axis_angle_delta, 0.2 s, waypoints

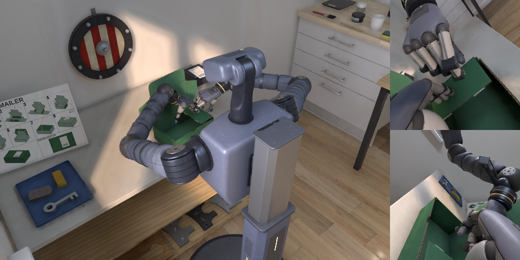R 499 -167 115, 20 40 -90, -5 92 39, 26, tips 19 18 106, 16 75 107, 6 44 74, -10 40 66, -21 39 60. L 549 -106 94, 10 1 -99, -12 99 -1, 96, tips 15 12 123, 21 -106 124, 3 -107 125, -12 -107 122, -28 -104 103. Base. Camera -621 634 1143, 64 -43 -64, -58 -81 -3

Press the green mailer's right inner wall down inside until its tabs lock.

right position: 2.1 -7.3 -0.9; rotation: -0.19 0.87 -0.46 29.3; gripper: 2.8; thumb: -0.3 -0.1 0.0; index: -0.1 0.2 0.0; ring: 0.0 -0.1 0.0; little: 0.0 -0.1 0.0
left position: 0.0 0.1 -0.2; rotation: 0.33 -0.25 0.91 0.5; gripper: 9.5; thumb: 0.0 0.0 0.0; index: 0.0 0.0 0.0; middle: 0.1 0.0 0.0; ring: 0.0 0.1 0.0; little: 0.0 0.0 0.0
base: 0.0 0.0 -0.1
